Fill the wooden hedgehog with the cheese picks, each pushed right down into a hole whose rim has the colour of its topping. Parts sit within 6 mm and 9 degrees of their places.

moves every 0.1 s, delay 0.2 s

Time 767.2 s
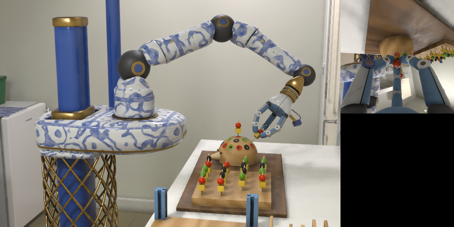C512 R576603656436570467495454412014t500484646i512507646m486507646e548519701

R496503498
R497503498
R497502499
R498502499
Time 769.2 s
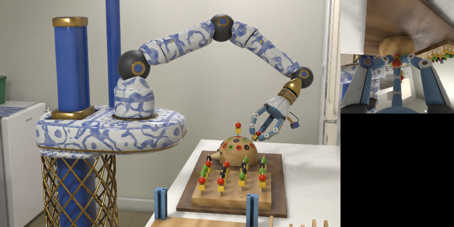C512 R575604656436570467495454412021t500481646i516509646m483509646e548519701

R506492503m499501500
R509489504501500499500t500499500
R510487503502500497500
R508487497503500495500
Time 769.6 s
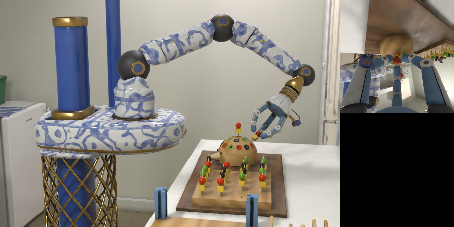C512 R577601657437570467495454411024t500480646i517510646m482510646e548519700

R505487491503500494500
R500485479505502492500
R496483469508503489500
R491484463510504487500
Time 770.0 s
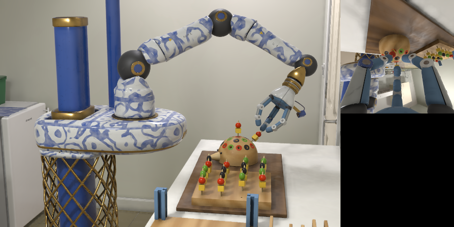C512 R580596654442576471491458410025t500479646i518510646m482510646e547514698

R486486461510505487500
R482489463510505486500
R479491465509505485500
R476493467507505485500
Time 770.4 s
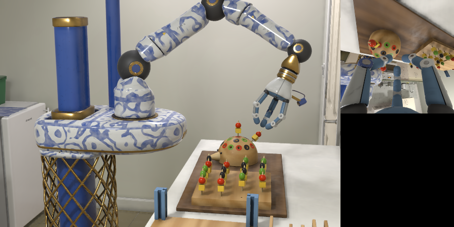C512 R576590639457589486478475406025t500479646i518510646m482510646e541501687

R474495469506505485500
R472497470505505484500
R468498470503505483500
R464500472500506484500
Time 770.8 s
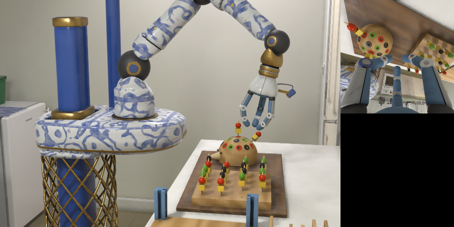C512 R565588625478598499467491406025t500479646i518510646m482510646e530487676

R461503474499507485500
R459506476497508487500
R457509478495508490500
R459513483494507494500
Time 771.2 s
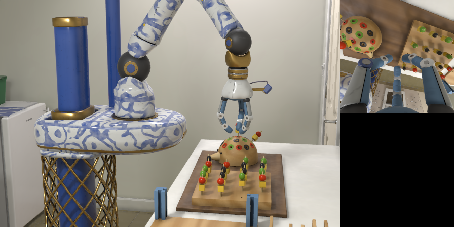C512 R550589612502600500457501410025t500479646i518510646m482510646e514477668

R464515487494506497500
R477515492496503500500
R488513496497501502500
R495510499
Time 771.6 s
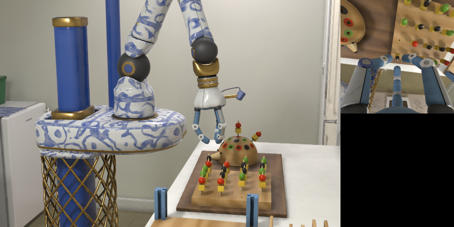C512 R533595605511599491448498414025t500479646i518510646m482510646e505473664

R498507500
R499505500
R500503500
hold
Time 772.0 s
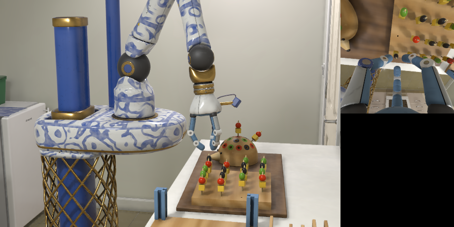C512 R531599604509599489448495415025t500479646i518510646m482510646e507474662

hold
R501504500t500497500i503501500m498502500
R501509500
R501514499m498501500
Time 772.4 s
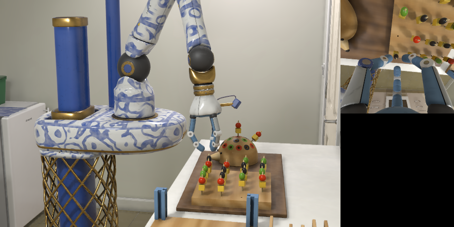C512 R531600605509599489448495415026t500479646i518510646m482510646e508475661

R500518499
R499517499
R500512499
R500507500
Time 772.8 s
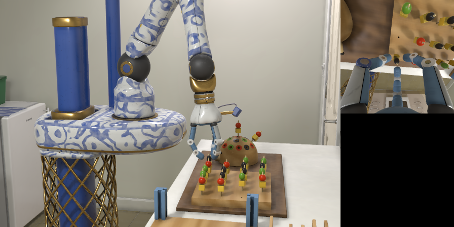C512 R531607604509599489448495415030t500476646i520511646m480512646e511478656

R500503500
R500501500
hold
R500500500
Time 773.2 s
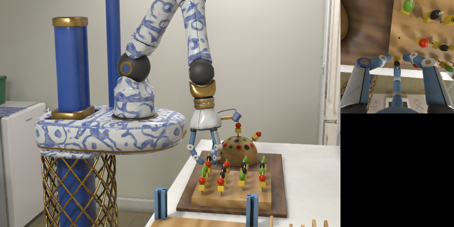C512 R531609604509599489448495415031t500476646i521511646m480511646e512479655

hold
Rt500502500i498500500m502499500
Rt500504500i496498500m504498500
hold
Rt500504500i496498500m504498500
Rt500504500i496498500m504498500
Rm504498500
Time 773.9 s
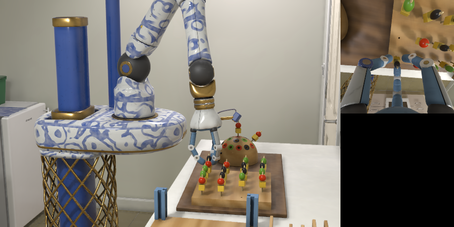C512 R531609604509599489448495415023t500480646i517510646m483510646e512479655

Rt500504500i496498500m504498500
Rt500504500i496498500m504497500
Ri496498500m504497500
Rt500500499i499499499m502499499
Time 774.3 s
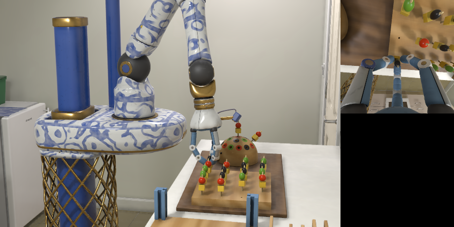C512 R531609604509599489448495415014t500485646i513508647m488507647e512479655

Rt500503498i495497496m505497496
Rt500504498i494496496m506496496
R500499500t500505498
R500495500m505497498
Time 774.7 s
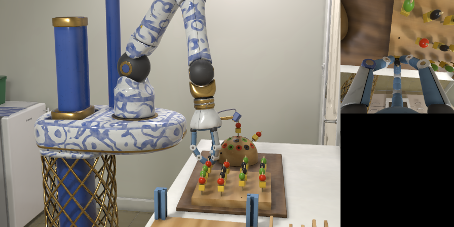C512 R531609604509599489448495415011t500485646i512507646m489506646e512479655

R500490500
R500484500
R500480500i495497498
R500483500
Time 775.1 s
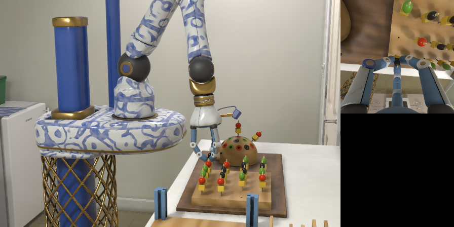C512 R531605604509599489448495415011t500486646i512507645m489506646e510477657

R500489500
Rt500504499i496498499m504498498
R500499500t500503499i498498499m503498498
hold
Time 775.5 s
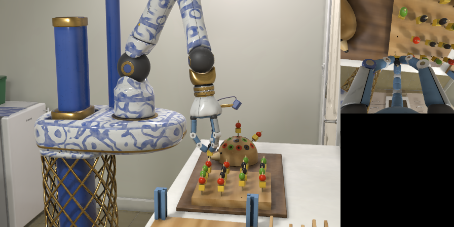C512 R531600604509599489448495415011t500486646i512507646m489506646e508475661

Ri497498498
R500499500m502498499
R500496500500501499500
R501491501500502497500
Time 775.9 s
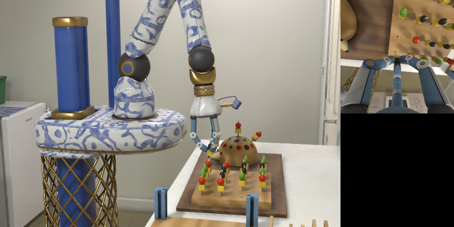C512 R531600604509599489448495415011t500486646i512507646m490506646e508475661

R504487503499503495500
R507483505499504492500
R512480509498504488500
R517478512497505486500
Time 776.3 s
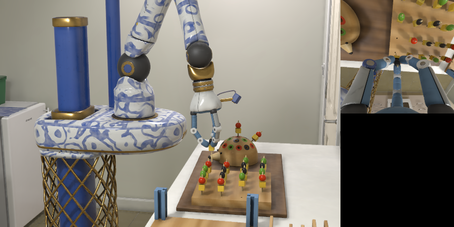C512 R532595605514598488445498417011t500486646i512507646m489506646e504473662

R521478516496507485500
R524480519495508484500
R524481522493508485500
R524482524491509487500m503498498
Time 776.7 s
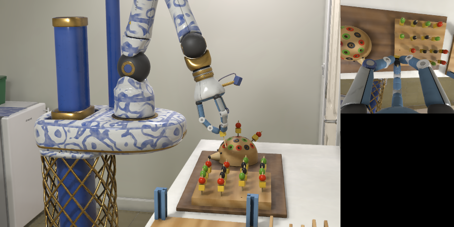C512 R541586610533592480438506422011t500486646i512507646m489506646e491468668

R526484526488509490500i498497499
R525486527486508494500
R523488527485508498500m502498499
R521491526484508500500
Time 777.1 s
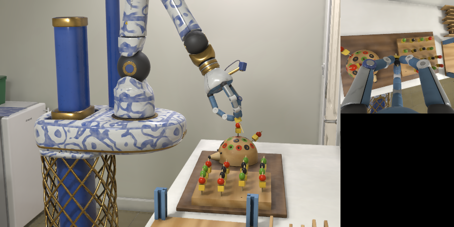C512 R554578622545579458428504430011t500486646i512506646m490506646e480466674

R520493525483508502500
R519496525484508504500t500504498i496497498m503498499
R518497525485510504500t500505498
R517498526486511504500i495496497m504497498
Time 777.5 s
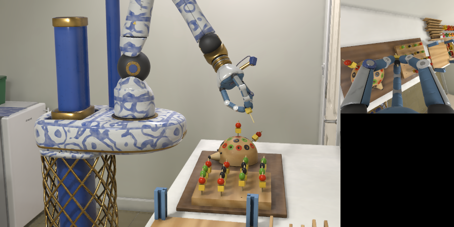C512 R562575632537569438421488439011t500486646i512506646m490506646e487466677

R517500528488513504500i496497498m503498498e543517525
R518502530490514504500i495496498m504497498
R518505533492515504500i496497498m503498499
R517508535494517504500t500503498i497497498m502499499
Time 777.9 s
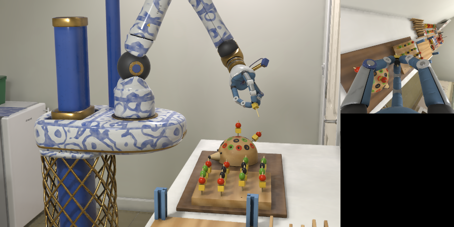C512 R570575645517557419413471461010t500486646i512506646m490506646e509474689

R515513539498517505500t500504498
R513518541501517506500i496497498m503498498
R509523538503515507500t500505498i495496498
R504528533505513507500i495496497m504497498
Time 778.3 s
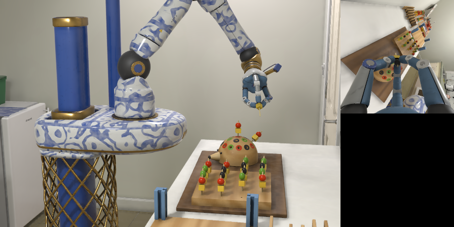C512 R576579660495553416409464482010t500486646i512506646m490506646e523484696

R498528521504511507500e526529502
R494527509503510508500
R493523499502509507500
R493517494501507505500i496497498m502499499
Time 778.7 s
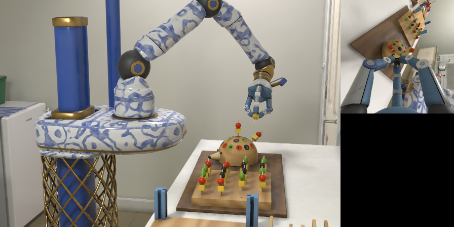C512 R575593673470556422412452500010t500486646i512506646m490505646e538501700

R494512492500504503500t500504498i497497498m501499499
R495508492
R497504494
R498502497
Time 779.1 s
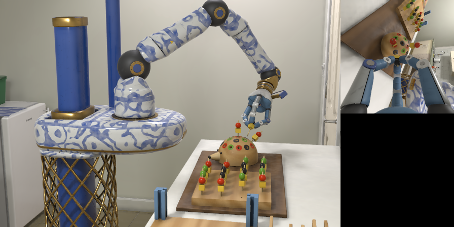C512 R572599670462554425415447505010t500486646i512506646m489506646e542506699

hold
hold
hold
R499501498
R499502497501502501500
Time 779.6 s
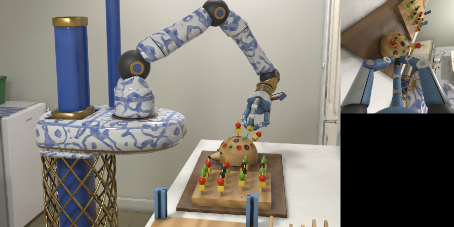C512 R572599669462554425415448505010t500486646i512506646m489506646e542506698

R498502497502502501500
R498503496502502500500
R498503496501501500500
R498503496
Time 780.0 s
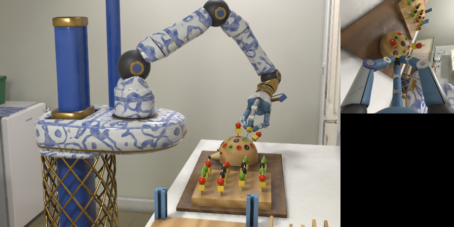C512 R571600668460555427416447506010t500486646i512506646m489506646e542506697

R498503496
R498503496
R497503496
R497504496
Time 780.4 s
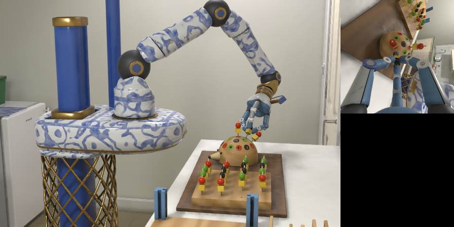C512 R570602667460556427416447506010t500486646i512506646m490506646e543506696

R497504496
R498504496
R498503496
R497503496
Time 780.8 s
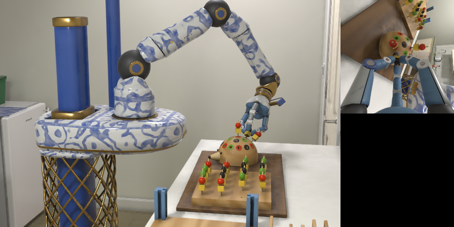C512 R569603665460556427416447506010t500486646i512506646m490506646e543506696

R497503497
R498503497
hold
R500499500t500505498i495496498m503499499
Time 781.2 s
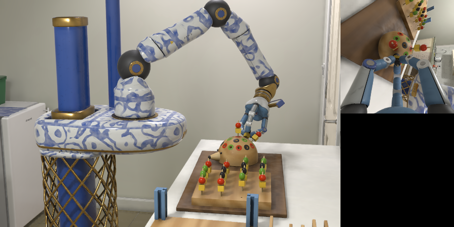C512 R569605664460556427415447506010t500486646i512506646m490506646e543506695

hold
hold
hold
hold
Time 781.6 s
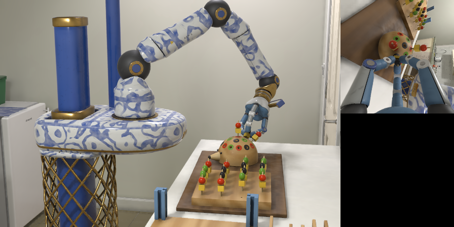C512 R569604664460556427416447506010t500487646i512507646m490506646e543506695

hold
Rt500503499i497497498m501499500
Rt500502499i498498499
Rt500501500i499500500m501500500
Rt500499500i501500500m499500500
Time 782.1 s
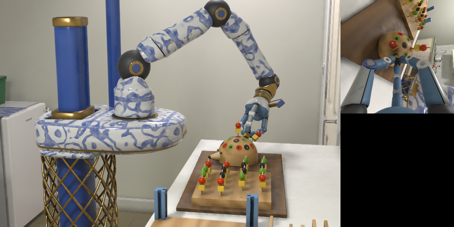C512 R569604664460556427416447506010t500486646i512507646m490506646e543506695

Rt500498500i501501500m498501500
Rt500498500i502501500
Rt500497500i503501500m497502500
Rt500494500i505503500m495503500
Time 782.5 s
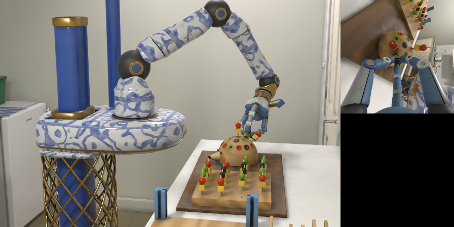C512 R569604664460556427416447506013t500485646i513507646m489507646e543506695

Rt500493500m495503500
Rt500497500m496502500
R500500500
R501499501
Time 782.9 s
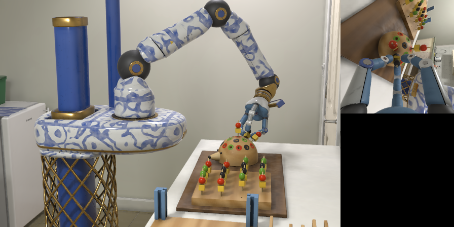C512 R569604664460556427416447506024t500479646i518510646m484509646e543506695

R503496505t500500501m499501501
R505492508
R506489510500499499500
R506488508499499498500
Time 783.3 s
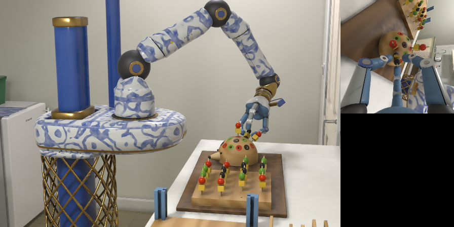C512 R569603666460556427416447506026t500479646i518510646m482510646e543506696

R506488502499499497500
R506486494498500496500
R505483483496500495500
R505482473494500494500
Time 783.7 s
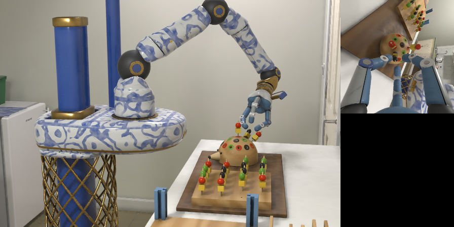C512 R573597667463556426413451506026t500479647i518510646m482511647e541503696

R504483463492500493500
R504487456492500492500
R503492453492499493500
R501497452493498494500
